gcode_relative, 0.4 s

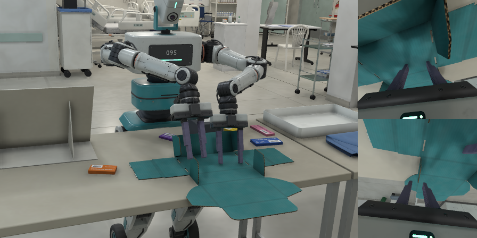R 732 -128 97, 47 -2 -88, 5 100 0, 36. L 637 50 18, 39 -9 -92, 22 98 0, 62. Base. Camera 1892 -666 607, -89 36 -29, 37 93 3

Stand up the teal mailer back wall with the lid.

T1 G91 G1 X-0.4 Y0.0 Z-43.1 A0.0 B0.0 C0.0 S18.0
